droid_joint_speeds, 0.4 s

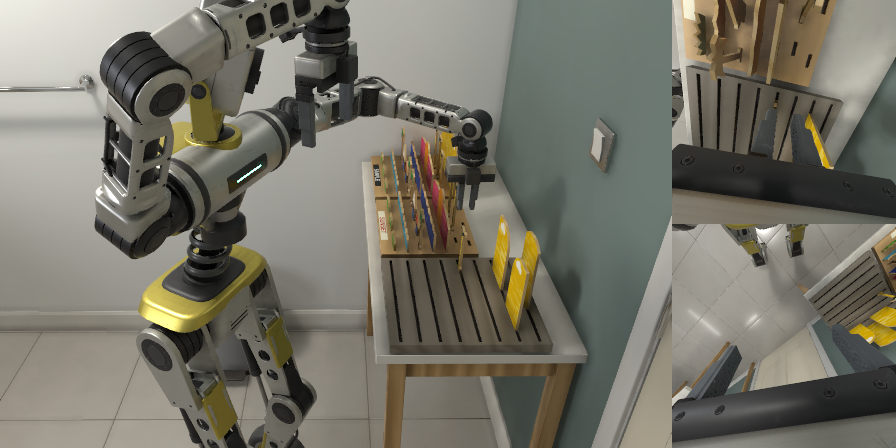R joints 155 11 -102 84 -28 100 -109, 279 1 558, 0 0 -100, 0 100 0, 110. L joints 43 82 -45 93 84 -88 -53, 385 495 183, 0 0 -100, 88 48 0, 19. Torso joints 459. Base. Camera 711 -759 927, -41 74 -54, 88 48 -1

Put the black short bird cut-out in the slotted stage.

[0.00, 0.00, 0.00, 0.00, 0.00, 0.00, 0.00, 0.00, 0.10, -0.26, -0.14, 0.10, -0.17, -0.02, 0.30, 0.83, 0.000, 0.000, 0.000, 0.000]
